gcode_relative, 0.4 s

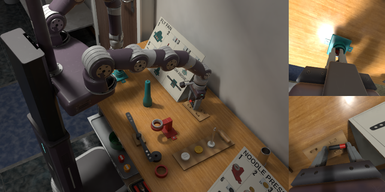R 551 -279 821, -11 5 -99, 38 93 0, 61. L 377 166 866, 0 0 -100, -1 -100 0, 12. Base. Camera -392 -1046 2121, 43 54 -72, 78 -62 0

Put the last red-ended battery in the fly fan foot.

T1 G91 G1 X-0.6 Y-0.2 Z0.7 A0.0 B0.0 C0.0 S39.4
T2 G91 G1 X0.0 Y0.0 Z0.0 A0.0 B0.0 C0.0 S0.1
